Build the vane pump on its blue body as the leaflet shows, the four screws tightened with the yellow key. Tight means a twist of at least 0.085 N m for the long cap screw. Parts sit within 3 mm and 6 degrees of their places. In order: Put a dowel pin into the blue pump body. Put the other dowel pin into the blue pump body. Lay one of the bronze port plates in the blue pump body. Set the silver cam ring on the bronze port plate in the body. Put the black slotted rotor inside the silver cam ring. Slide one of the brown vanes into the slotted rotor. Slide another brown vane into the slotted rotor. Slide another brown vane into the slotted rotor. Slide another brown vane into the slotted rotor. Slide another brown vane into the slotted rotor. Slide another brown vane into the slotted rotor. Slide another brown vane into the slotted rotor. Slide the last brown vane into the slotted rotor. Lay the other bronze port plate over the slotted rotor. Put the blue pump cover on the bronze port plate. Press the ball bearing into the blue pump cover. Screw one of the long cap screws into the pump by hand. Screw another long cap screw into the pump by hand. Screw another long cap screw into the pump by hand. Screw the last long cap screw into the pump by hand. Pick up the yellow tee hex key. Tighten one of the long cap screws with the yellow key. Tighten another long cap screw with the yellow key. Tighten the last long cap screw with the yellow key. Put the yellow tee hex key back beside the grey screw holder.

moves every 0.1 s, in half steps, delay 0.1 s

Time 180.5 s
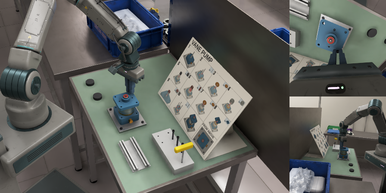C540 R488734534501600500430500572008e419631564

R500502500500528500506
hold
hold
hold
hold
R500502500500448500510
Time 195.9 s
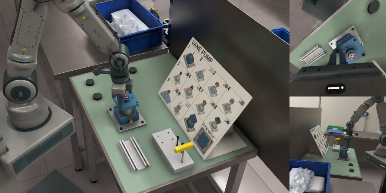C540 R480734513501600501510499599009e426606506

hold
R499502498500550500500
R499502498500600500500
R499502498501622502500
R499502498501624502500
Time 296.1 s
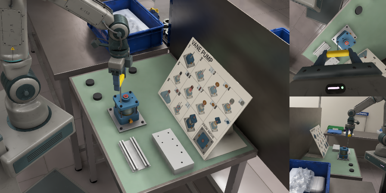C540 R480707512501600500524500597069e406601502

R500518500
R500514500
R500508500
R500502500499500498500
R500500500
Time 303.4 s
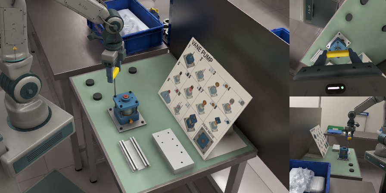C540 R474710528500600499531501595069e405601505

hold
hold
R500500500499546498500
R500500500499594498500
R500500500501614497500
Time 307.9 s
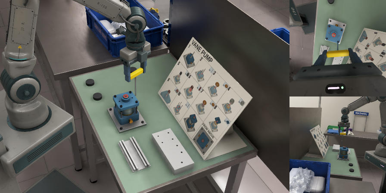C540 R495703519501600499567500574069e417604509

R502500499
hold
R500500500500500500500
R500502500500498500500
R500514500500496500500
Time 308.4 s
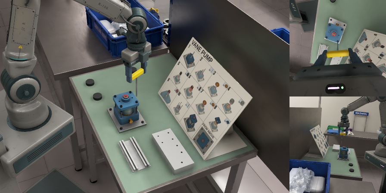C540 R495703519501600499566500575069e417604509

R500526500500492500500
R500528500500492500500
R500522500500494500500
R499518498500496500500
R500514500
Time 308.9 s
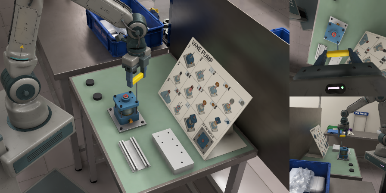C540 R495709519501600499561500579069e420605511

R500508500
hold
hold
R500500500500546500500
R500500500500592500500
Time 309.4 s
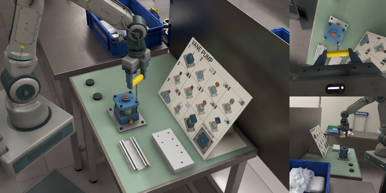C540 R495711519501600500570500572069e421605511

R500500500500612500500
R500500500500614500500
R500500500500616500500e497502519
R500500500500614500500
R500500500500614500500
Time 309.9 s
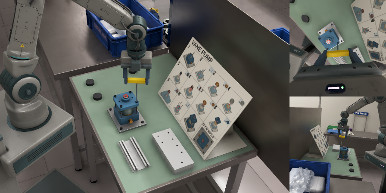C540 R495711519501600500599499486069e420605514

R500500500500614500500
R500500500500614500500
R500500500500614500500
R500500500500614500500e496504526
R500500500500614500500
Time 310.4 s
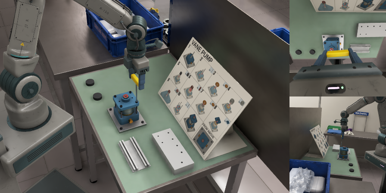C540 R495711519501600500528500404069e420606520

R500500500500614500500
R500500500500610500500
R500500500500590500500
R500500500500568500500
R500500500500558500500
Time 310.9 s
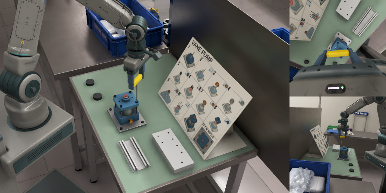C540 R495711519501600500449500414069e419608525

R500500500500554500500e497506523
R500500500500542500500
R500500500500494500500
hold
hold
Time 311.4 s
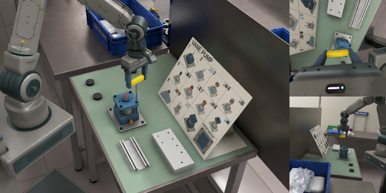C540 R495711519501600500431500428069e419609528

hold
hold
hold
R500498500
R500490500
R501482497
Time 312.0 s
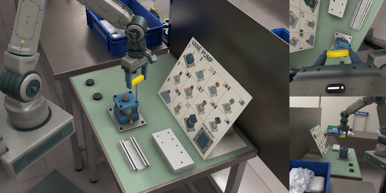C540 R495710519501600500431500427069e419608527

R510474487
R520470471
R537478444500506500500
R550488425500510500500
R558496413500512500500
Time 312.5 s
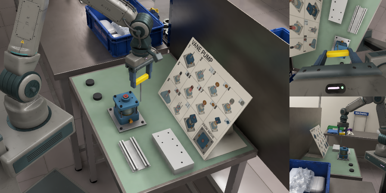C540 R502704509500600500428500430069e424609526

R562498412500514500500
R561500410500516500500
R561500410500516500500
R561500410500514500500
R561500410499514498500
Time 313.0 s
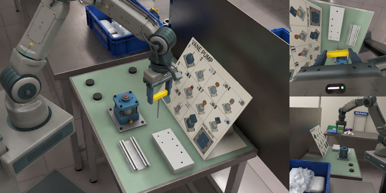C540 R517704487500600500420500439069e440616524

R561500410499516498500
R559502411500516500500
R557518416500514500500
R552538425499514498500
R536556447499514498500e551552473
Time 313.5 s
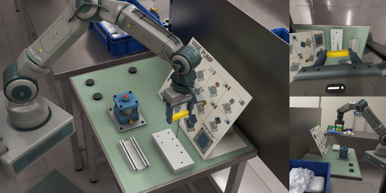C540 R534708462500600500412500452069e463631510

R519564470499512498500
R510556487500508500500
R504540494500506500500
R502528499
R498520501
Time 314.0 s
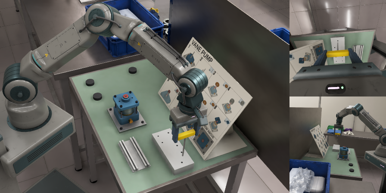C540 R537721458500600500409500459069e469639508

R498514501
R500508500
hold
hold
hold
R498518501500502500500
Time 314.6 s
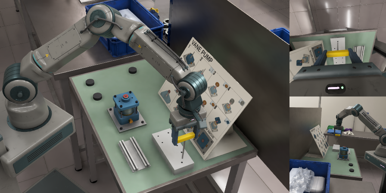C540 R537723458500600500409500458069e470639508

R499534498
R499534498
R500520500
R500510500
hold
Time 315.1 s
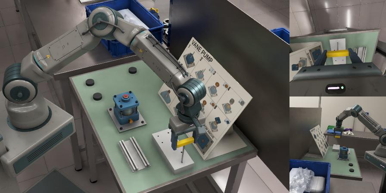C540 R537729458500600500409500459069e471642508

hold
hold
R498514501
R500530500
R500532500
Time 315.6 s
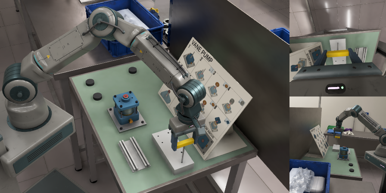C540 R537731458500600500409500459069e472642508

R500520500
R498510501
hold
hold
R500500500500500500521
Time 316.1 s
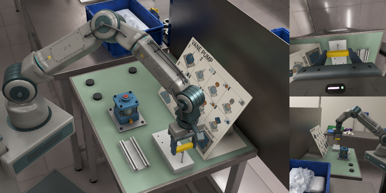C540 R537736458500600500409500459069e473644508

hold
hold
hold
R500496500
R500478500
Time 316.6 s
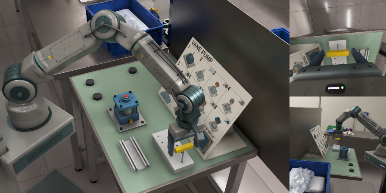C540 R537736458500600500409500459090e473644508

R500454500500500500520
R494428501
R486412504e472460510
R467408510e458448519
R448416516e444440522
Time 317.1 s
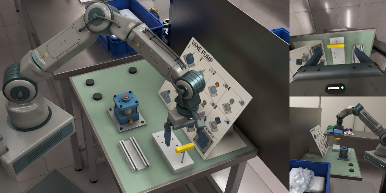C540 R534717458500600500409500459110e466635510

R434426518e435436522
R432434519e433440521
R442448517e441452515
R455460513e454466509
R473474508e470478507
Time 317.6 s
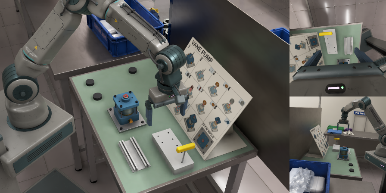C540 R518701463500600500409500459110e450621514

R483482505e482486504
R489490505e487492501
R493494503e492496501
R496496502
hold
